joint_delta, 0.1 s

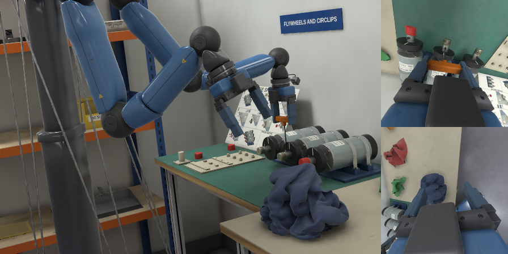R joints 12 6 125 0 -105 33, 506 -306 330, 43 -9 -90, -65 -72 -24, 94. L joints 14 26 77 1 -103 -153, 575 338 207, 1 -2 -100, -65 76 -2, 75. Torso joints 823. Camera 595 -1547 562, -19 97 -18, 98 17 -11

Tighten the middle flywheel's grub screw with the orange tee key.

R499500499499501500500 L500501496499501735490
